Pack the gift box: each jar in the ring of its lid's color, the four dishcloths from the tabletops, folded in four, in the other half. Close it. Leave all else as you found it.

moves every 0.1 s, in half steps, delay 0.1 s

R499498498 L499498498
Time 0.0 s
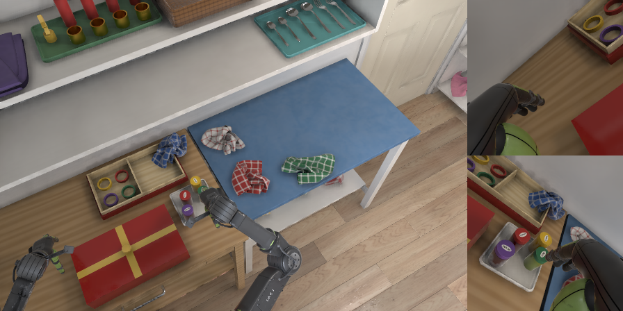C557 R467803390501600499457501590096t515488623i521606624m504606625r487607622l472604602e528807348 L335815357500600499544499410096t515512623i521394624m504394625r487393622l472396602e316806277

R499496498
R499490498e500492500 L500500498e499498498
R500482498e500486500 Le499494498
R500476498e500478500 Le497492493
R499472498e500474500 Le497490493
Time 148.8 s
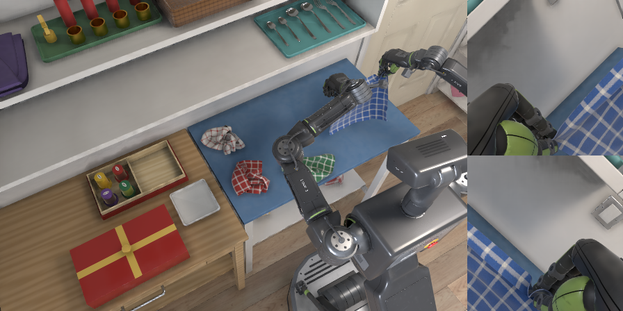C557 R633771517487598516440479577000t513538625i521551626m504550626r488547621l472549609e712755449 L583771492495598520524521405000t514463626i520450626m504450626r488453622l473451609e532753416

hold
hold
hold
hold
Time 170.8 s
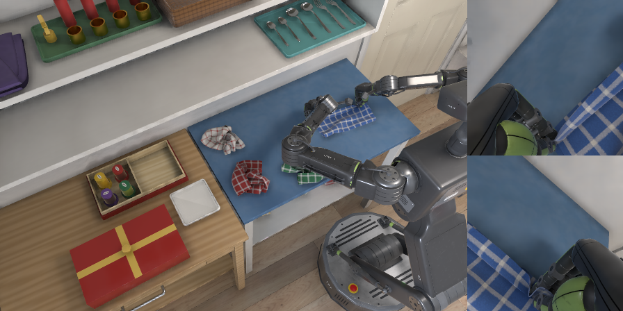C557 R631841538503600494453506588000t513538625i521551626m504550626r488547621l472549609e718782514 L578841519501600493520493402000t512460625i520450625m504451625r488453622l473451609e542778434

hold
hold
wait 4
R500498498t503516495i499491497m501496498r499502501l499501500 Lt504485494i500508497m500501498r500499500l499498500
Rt502503498i500503500m500507499r499509501l499506501 Lt503498498i501494501m499491500r499489501l499493501
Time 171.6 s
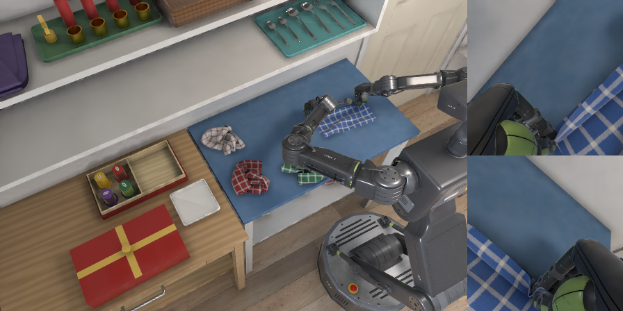C557 R631842539503600494453507588000t513538625i521551626m504550626r488547621l472549609e718783514 L578842520501600493520493402000t512460625i521450625m504451625r488453622l473451609e542778435

Rt502488499i500516501m500515500r499519501l498518501 Lt503514500i500481501m499482501r499480501l498480501
Rt502481499i500522500m500526501r500521500l500523500 Lt503521500i500476500m500477501r499475501l500478500
Rt501480500i500520500m500519500r501515500 L500498498t502521500i499479499r501485499
Rt500489500i500512498r501509499 Lt500512500m500489500r501491499l501492499
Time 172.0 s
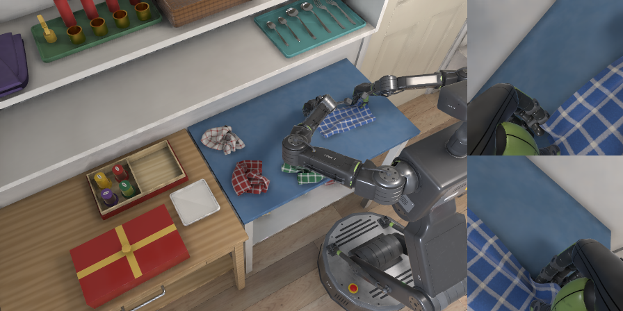C557 R631842539503600494453507588027t515526624i521567627m504569627r487566622l471568610e718783514 L577842520501600493520493402026t515474625i521433626m504432626r486431623l471431610e542778434

Rr500507499l501506499 Lt500504500i500496500r501496499l501494499
Lm500498500
Rr500503500
Ll500499500
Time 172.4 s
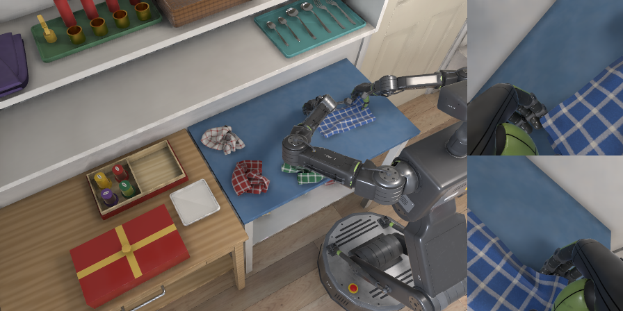C557 R631842539503600494453507588041t515519624i521574625m504575626r487575621l472577609e718783514 L577842520501600493520493402041t515481624i521425626m504425625r488425622l473423609e542778434

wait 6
L502498499
hold
hold
hold
R500482500 L500480498t500505500i500495500m500495500r500495500l500495500
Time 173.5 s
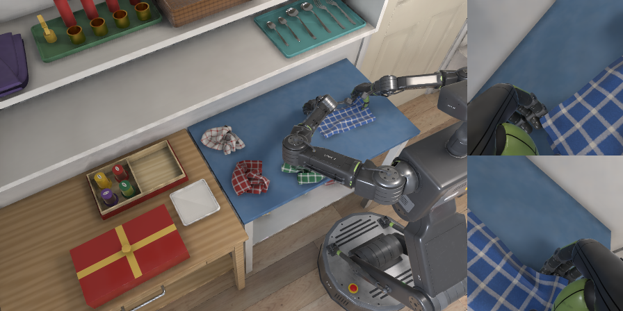C557 R631842539503600494453507588041t515519624i521574625m504575626r488575622l472577609e718783514 L578842520501600493520493402041t515481624i521425626m504425625r488425622l472423609e542778435

R500462500 L500462500
R502438500 L498438500t500504500
R504426501 L499426498500502500500
R512432501 L501440494500512498500
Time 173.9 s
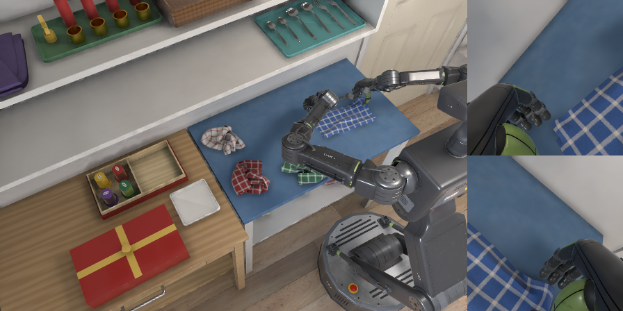C557 R631833539503600494453507588041t515519624i521574625m504575626r488575622l472577609e718779515 L577833520501600494520493402050t515486624i521421626m504421626r488420622l472418609e542775434

R521450499502498500500 L502466490500526498500
R528464496 L501482488502534500500
R530466497 L503486488502538500500e488488483
R532468495502498500500 L503488486502538499500
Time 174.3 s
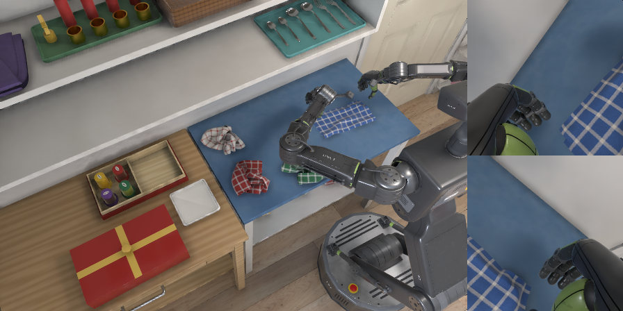C557 R636823539502600495453506588041t515519624i521574625m504575626r488575622l472577609e722774515 L578826518500600494501494400050t515486624i521421626m504421626r488420622l472418609e539771431

R534472496 L501488486502538499500
R534470496502498500500 L501488486502538499500
R532470495502498500500 L502490484500538498500
R532470495 L504490484502538499500
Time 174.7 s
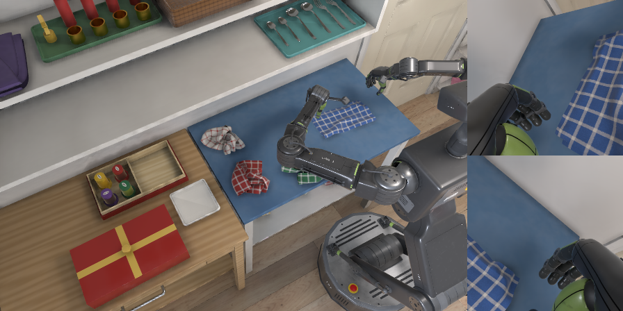C557 R643817539502600496451504587041t515519624i521574625m504575626r488575622l472577609e730771513 L578824516500600495472496404050t515486624i521421626m504421626r488420622l472418609e537770428

R533472497502498500500 L501490486502538499500
R534470496 L502490484502538499500
R532470495502498500500 L504490484502538500500
R532470495 L504490484502538500500
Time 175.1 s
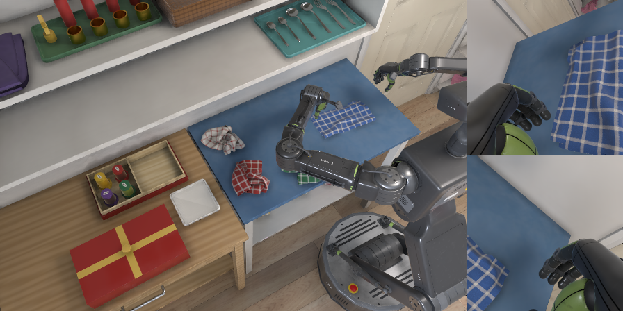C557 R649812538502600498450503587041t515519624i521574625m504575626r488575622l472577609e737769511 L579823513500600497449497414050t515486624i521421626m504421626r488420622l472418609e536771426

R532472495502498500500 L504490484502538499500
R532470495 L502490484500538498500
R532470495501498502500 L502492484500538500500
R532472495 L501492486502534500500e504500507
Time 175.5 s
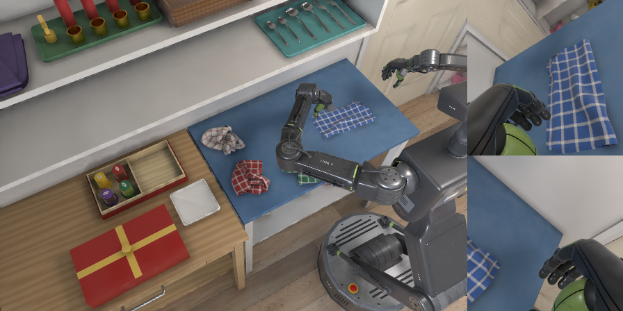C557 R656805538501600499449501586041t515519624i521574625m504575626r488575622l472577609e743766507 L579820510500600498425499434050t515486624i521421626m504421626r488420622l472418609e536773426

R528476496 L503490488502530499500e504498507
R521478497502498500500 L503492488500526498500
R517482496 L500494490500522500500
R515486497 L500494492502518500500
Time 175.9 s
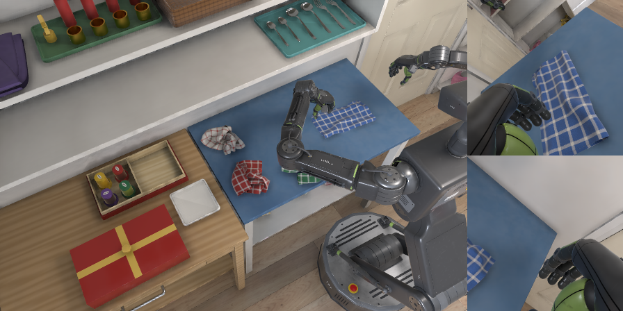C557 R662800537500600500448500585041t515519624i521574625m504575626r488575622l472577609e749764504 L580819508500600499412500452050t515486624i521421626m504421626r488420622l472418609e537773427

R509490498 L499496496502512500500
R505494497 L501498496
hold
hold
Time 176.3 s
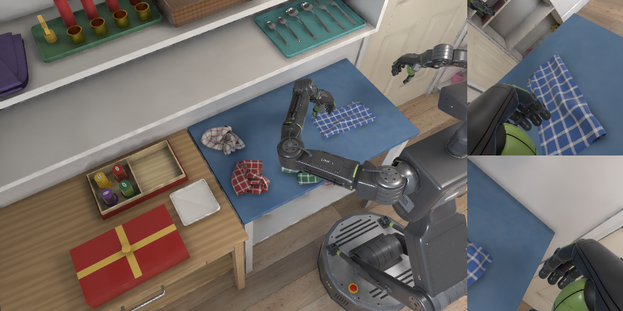C557 R664799537500600500448500585041t515519624i521574625m504575626r488575622l472577609e751764503 L580819507500600500409500459050t515486624i521421626m504421626r488420622l472418609e538774428

hold
L504512501t500496500i500502500m500501500r500504500l500504500
L507526504500502498500t500491499i500504499m500502499
L509536506t500496500i500502500m500501500
L508538508500502500500t500492499i500504499m500503499
